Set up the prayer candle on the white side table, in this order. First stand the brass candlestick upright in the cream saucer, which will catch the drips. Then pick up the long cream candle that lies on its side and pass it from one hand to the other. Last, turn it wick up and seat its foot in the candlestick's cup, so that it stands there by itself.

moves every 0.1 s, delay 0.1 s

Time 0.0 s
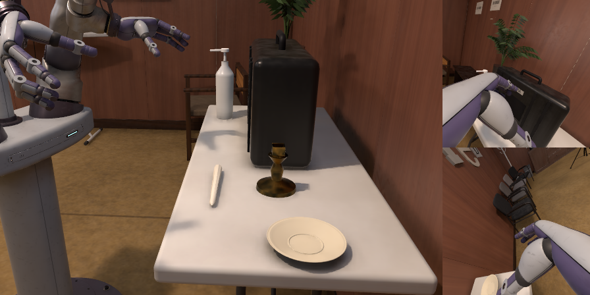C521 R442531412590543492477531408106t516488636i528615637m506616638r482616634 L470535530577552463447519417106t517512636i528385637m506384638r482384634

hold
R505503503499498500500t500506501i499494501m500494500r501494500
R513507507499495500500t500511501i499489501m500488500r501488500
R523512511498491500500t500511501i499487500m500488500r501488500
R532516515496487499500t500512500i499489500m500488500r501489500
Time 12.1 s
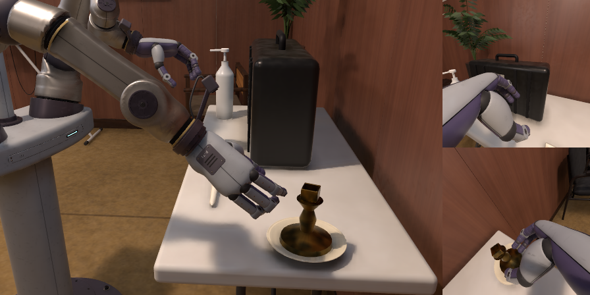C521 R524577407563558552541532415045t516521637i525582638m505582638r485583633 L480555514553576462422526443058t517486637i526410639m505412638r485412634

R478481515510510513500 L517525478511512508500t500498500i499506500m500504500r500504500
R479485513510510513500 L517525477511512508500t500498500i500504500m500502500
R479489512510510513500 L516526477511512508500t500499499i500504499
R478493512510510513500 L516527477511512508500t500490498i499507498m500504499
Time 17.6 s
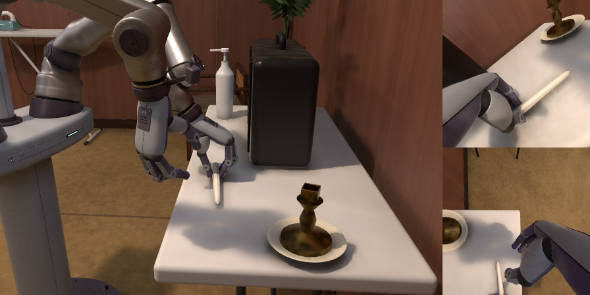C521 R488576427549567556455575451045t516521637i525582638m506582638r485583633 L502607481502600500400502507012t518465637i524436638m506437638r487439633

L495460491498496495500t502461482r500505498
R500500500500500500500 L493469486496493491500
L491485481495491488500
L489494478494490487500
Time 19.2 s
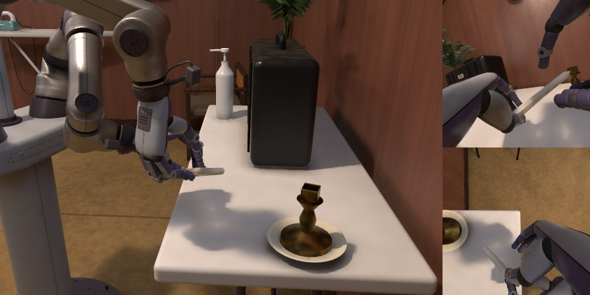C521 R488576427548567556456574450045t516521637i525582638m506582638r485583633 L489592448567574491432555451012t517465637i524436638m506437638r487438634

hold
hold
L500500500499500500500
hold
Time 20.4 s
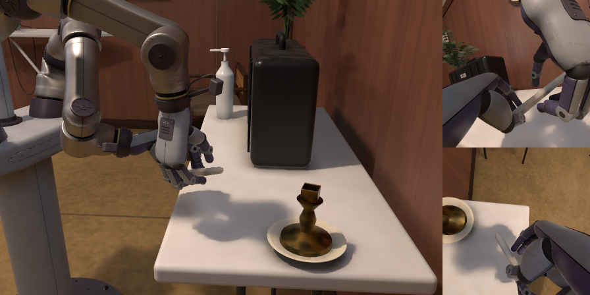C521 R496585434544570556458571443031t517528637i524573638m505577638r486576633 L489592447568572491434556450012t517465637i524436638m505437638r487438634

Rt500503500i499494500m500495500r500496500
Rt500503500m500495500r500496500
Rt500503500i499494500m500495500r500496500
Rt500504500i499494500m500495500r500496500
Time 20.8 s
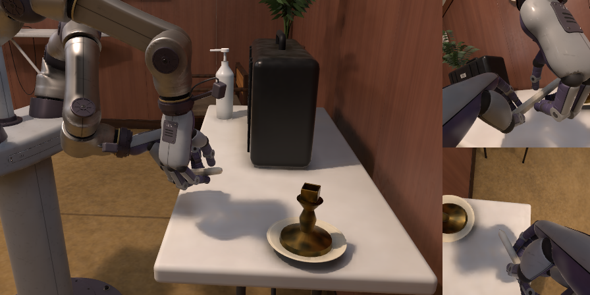C521 R496586435544570556458571443021t517531637i524567638m506571638r486571633 L489592448568572491434556450012t516465637i524436638m505436638r487438634

Ri500499499m500495500r500496500
Rt500504500m500495500r500496500
R500500501t500504500i500501499m500495500r500496500
Rt500504500m500501500r500496500
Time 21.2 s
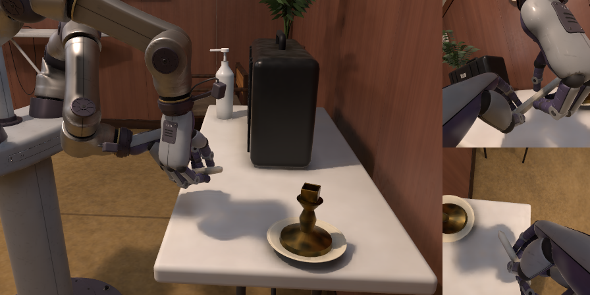C521 R496586435544570556458571443014t517535637i524566638m505566638r487566633 L489592448569572491434556450012t517465637i524436638m505436638r487438634

Rt500503499i500498500m500498499r500496500
Rt501512496i499493498m500495497
Rt501519493i499488496m500491496
Rt502521492i499488495m500490496
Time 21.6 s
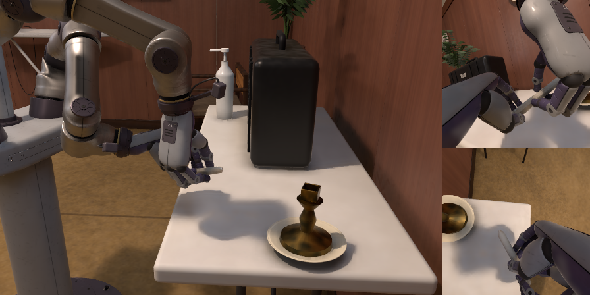C521 R496586435544570556459571443011t517538636i524565638m505566638r487561633 L489592448568572491434556450012t517465637i524436638m506436638r487438634

Rt501517494i499489496r500499500
Rt501513496i499492497m500492497 Lt499470488i498519492m500509496r500505498
Lt499490497i500507498m500503499r500502499
Lt500501500i500499500m500499500r500499500
Lt500501500i500499500m500499500r500498500
Lt500501500i500498500m500498500r500498500
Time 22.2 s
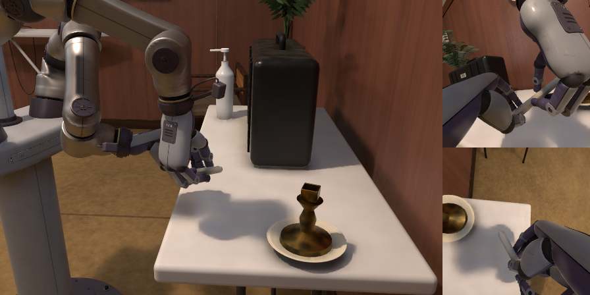C521 R496586435544570556459571443011t517538636i524565637m506566638r487560633 L489592448569572491434556450016t517467637i524434639m506435638r487437634

Lt500502500i500498500m500498500r500497500
Lt500504499i501494499m500494499r499493500
Lt500507500i501490499m500491500r499490500
Lt500504500i501493499m500493500r499491500
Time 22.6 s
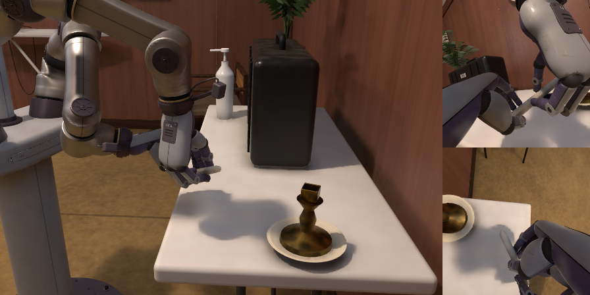C521 R496586435544570556459571443011t517538636i524565637m505566638r487560633 L489592447568572491434556450023t517470637i524430638m505431638r487432634

Lt500501500i500497500m500496500
L499499501t500501500i500499500m500498500r500497500
L493493501t500506500i501494500m500493500r499493500
R501499499 L486484502m500493500r499493500
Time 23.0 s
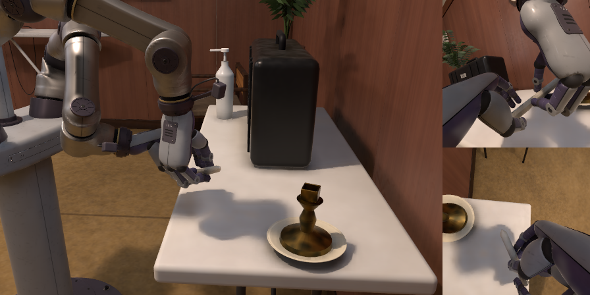C521 R496586435544570556459571443010t517538636i524565637m506566638r487560633 L489591448568572491434556450032t517473637i525424638m506425638r486424634

R505495497497499498500 L482474506499502500500
R510490495493498496500 L485471511498504500500i500498500
R515483494490497494500 L508482517496508500500t500501500m500499500
R519479491487496492500t501515495i499491497 L533496522494512501500
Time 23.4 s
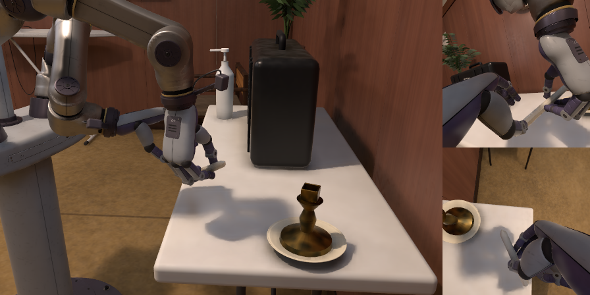C521 R499583434545572552463569438010t517538636i524565637m506566638r487560633 L483581451568572485432555452044t516479637i525418638m506418638r485418634

R522476490486496491500t501517494i499490496m500492496 L546504526493513501500
R523476489485496490500t501519493i499489496m500491496 L545505525493513500500
R523476489485496490500t501517494i499490497 L544506523493513500500
R522476490485496491500t501519493i499489496 L541505521494512500500
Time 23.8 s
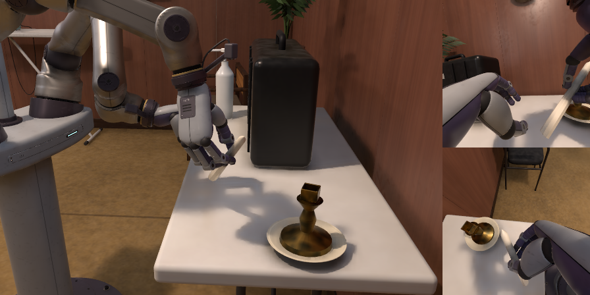C521 R509573428552576539476557422010t517538636i524564637m506565638r487560633 L502582460563570465423550461044t516479637i525418638m506418638r485417634

R523476489485496490500t501520493 L533504517495510500500
R523477489485496490500 L522503512496506500500
R522477489485496490500 L512501506498503500500
R522478490485495490500
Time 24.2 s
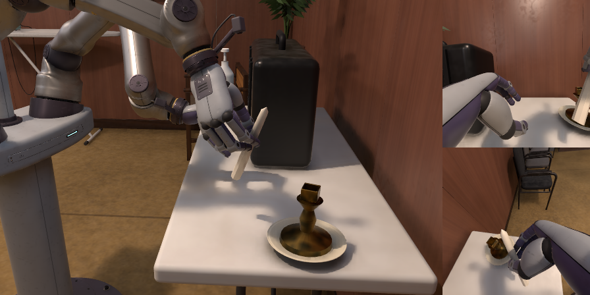C521 R520562423561575526489540409010t517538636i524564637m506565638r487560633 L514584466557567453418547468044t516479637i525418638m506418638r485417634

R522477488485495490500
R523478488486496491500
R523477488486496490500
R523478489485496490500
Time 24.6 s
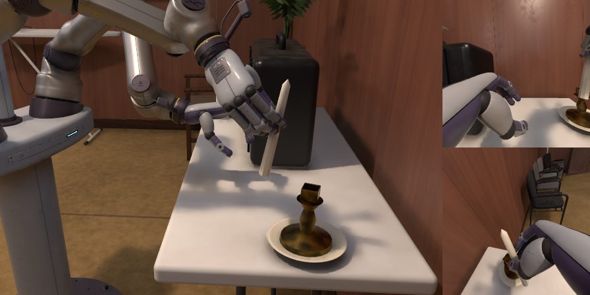C521 R530552418569571514500520402010t517538636i524564637m505565638r487560633 L515583466557567452418547469044t516479637i525418638m506418638r485417634

R524484488487496491500
R525493487490497493500
R522502488493499495500
R517507492
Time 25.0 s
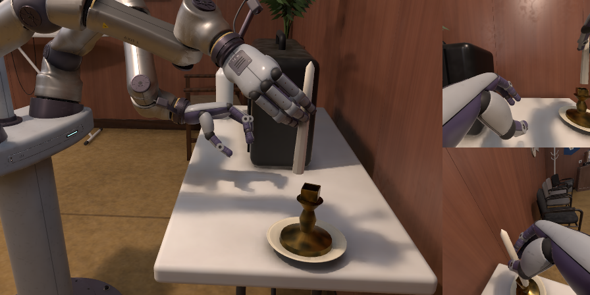C521 R540547412576564506507502400010t517538636i524564637m505565638r487560633 L514583466557567452418547469044t516479637i525418638m506418638r485417634

R509506495
hold
hold
hold
R502504501499500500500
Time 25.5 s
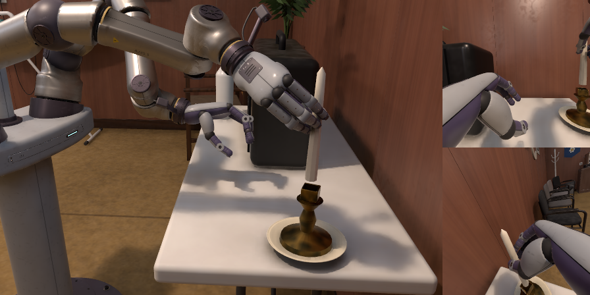C521 R544549410577563505507500400010t517538636i524564637m505565638r487560633 L515583466557567452418547469044t516479637i525418638m506418638r485417634

R503508501
R502509501
R500506500
R500504500
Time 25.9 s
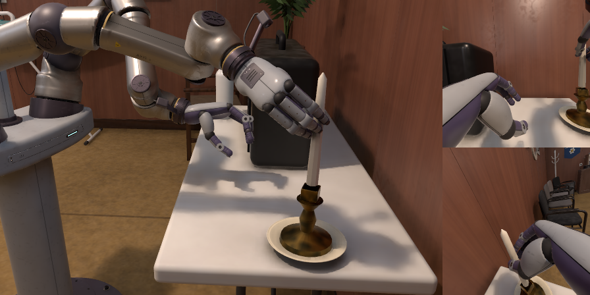C521 R545551411577563505507500400010t517538636i524564637m506565638r487560633 L515583466557567452418547469044t516479637i525418638m505418638r485417634

R500503500
R500504500
R500504500
R500502500t501517494i499490496
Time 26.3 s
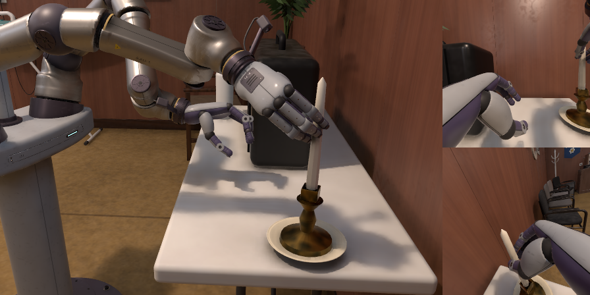C521 R545553411577563505507500400010t517538636i524564637m506565638r487560633 L515583466557567452418547469044t516479637i525418638m505418638r485417634

Rt500513496i499492497m500493497
hold
hold
R500504500
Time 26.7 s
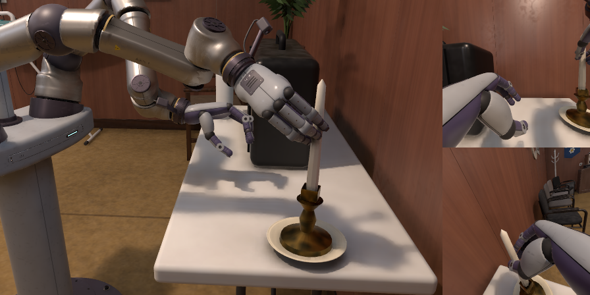C521 R545554411577563505506500400010t517538636i524564637m506565638r487560633 L515583466557567452418547469044t516479637i525418638m505418638r485417634

R500509500499500501500
R500510500
R501508501
R500505500
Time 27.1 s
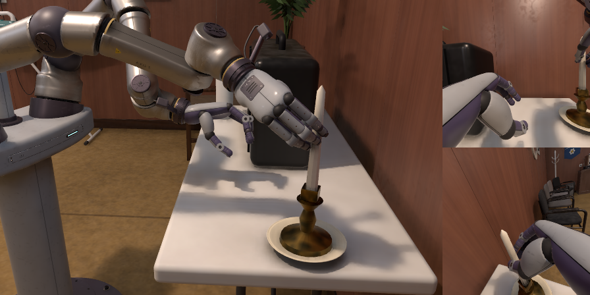C521 R545556411577564504506499400010t517538636i524564637m506565638r487560633 L515583466557567452418547469044t516479637i525418638m505418638r485417634

R500502500
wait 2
Rt500510497i500494498m500495498
Rt500503499i500498499m500498499
Rt500499500i500501500m500501500r500501500
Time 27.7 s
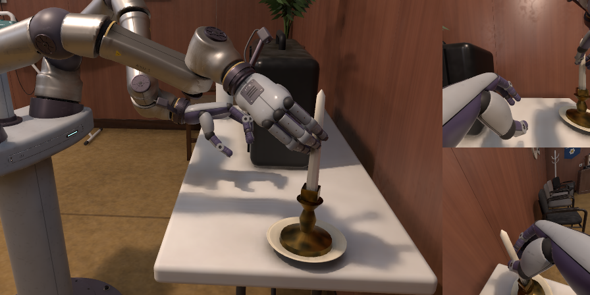C521 R545558411577564504507499400011t517537636i524564637m505565638r487560633 L515583466557567452418547469044t516479637i525418638m505418638r485417634

Rt500499500i500501500m500502500r500502500
Rt500498500i500502500m500502500r500503500
Rt500498500i500502500m500502500r500503500
Rt500494500i501506500m500506500r499507500
Rt500493500i501507500m500507500r499510500
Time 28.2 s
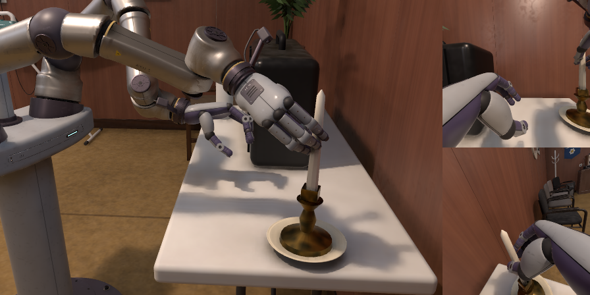C521 R545558411577564504506499400017t517535637i524567637m506568638r487564633 L515583466557567452418547469044t516479637i525418638m506418638r485417634

Rr499510500
hold
R498500500t500498500i500502500m500502499r500504500
R490499499t500493501i501507501m500507500r499508500
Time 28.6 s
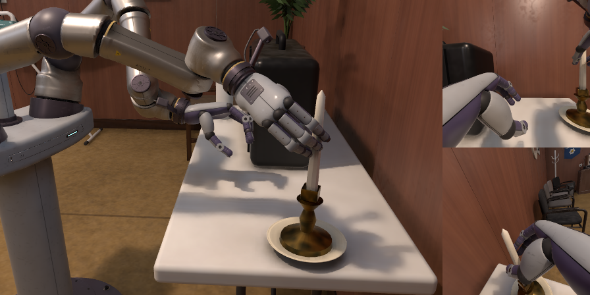C521 R545558411577564504507499400029t517528637i524574637m505575638r486574633 L515583466557567452418547469044t516479637i525418638m506418638r485417634

R480495497t500489500i501512500m500511500r499512500
R471487491i501510500
R467479484
R472471478
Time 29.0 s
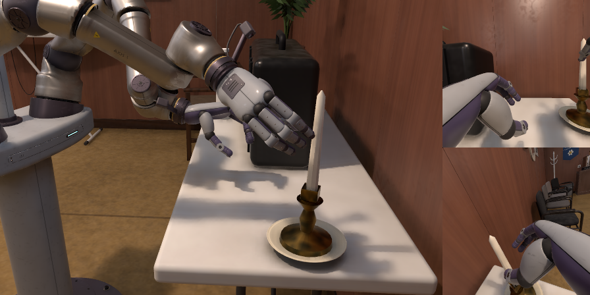C521 R535554408577564504506499400050t516518637i526585638m505585638r485586633 L515583466557567452418547469044t516479637i525418638m506418638r485417634

R480468475
R487474480
R492481486
R496491493
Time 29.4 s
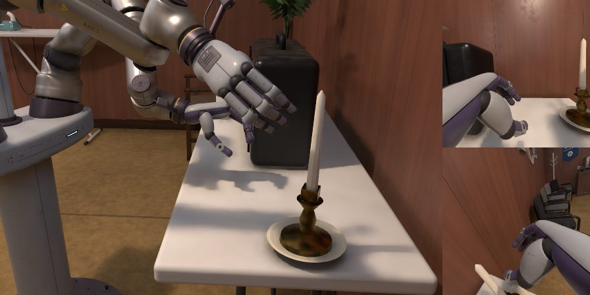C521 R527542399577564504507499400052t517517637i526585638m506586638r485587633 L514583466557567452418547469044t516479637i525418638m505418638r485417634

hold
R500500500
hold
hold
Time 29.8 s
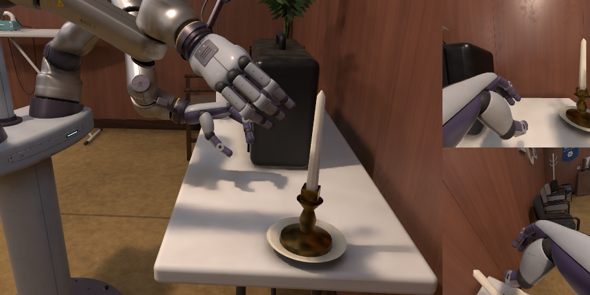C521 R526540398577564504506499400052t517517637i526585638m505586638r485587633 L514583466557567452418547469044t516479637i525418638m506418638r485417634

hold
hold
hold
hold
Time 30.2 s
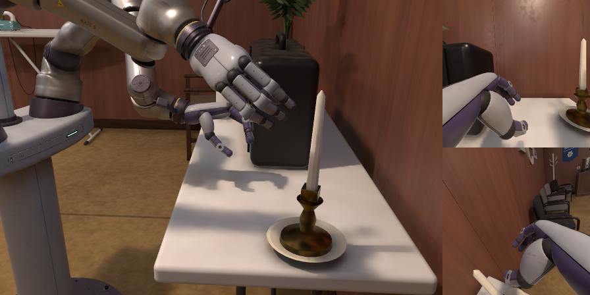C521 R526540398577564504506499400052t517517637i526585638m506586638r485587633 L515583466557567452418547469044t516479637i525418638m505418638r485417634

done
